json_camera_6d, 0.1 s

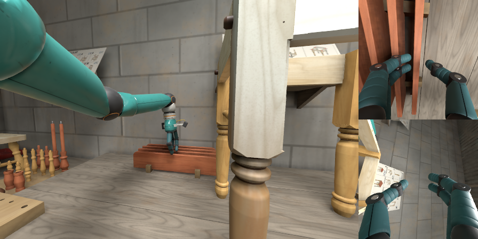R 320 -325 3, -48 -33 82, -17 -88 -45, 40, tips 0 -29 145, 12 28 146, -12 28 147. L -30 144 633, 10 99 5, -21 7 -98, 28, tips 0 23 146, 12 -22 146, -12 -22 146. Base. Head 46 5. Camera 998, 0 -100 -9
{"right": {"position": [0.320, -0.325, 0.003], "rotation": [-0.863, 0.354, -0.361, -0.171, -0.877, -0.450], "gripper": 0.040, "thumb": [0.000, -0.029, 0.145], "index": [0.012, 0.028, 0.146], "middle": [-0.012, 0.028, 0.147]}, "left": {"position": [-0.030, 0.144, 0.633], "rotation": [0.974, -0.083, -0.211, -0.206, 0.066, -0.976], "gripper": 0.028, "thumb": [0.000, 0.023, 0.146], "index": [0.012, -0.022, 0.146], "middle": [-0.012, -0.022, 0.146]}, "base": [0.000, 0.000, 0.000], "head": [0.800, 0.090]}

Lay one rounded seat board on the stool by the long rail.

{"right": {"position": [0.321, -0.325, 0.003], "rotation": [-0.863, 0.355, -0.359, -0.174, -0.877, -0.449], "gripper": 0.040, "thumb": [0.000, -0.030, 0.145], "index": [0.012, 0.028, 0.147], "middle": [-0.012, 0.028, 0.147]}, "left": {"position": [-0.029, 0.162, 0.634], "rotation": [0.974, -0.084, -0.211, -0.206, 0.060, -0.977], "gripper": 0.028, "thumb": [0.000, 0.023, 0.145], "index": [0.012, -0.022, 0.146], "middle": [-0.012, -0.021, 0.147]}, "base": [0.000, 0.000, 0.000], "head": [0.799, 0.090]}
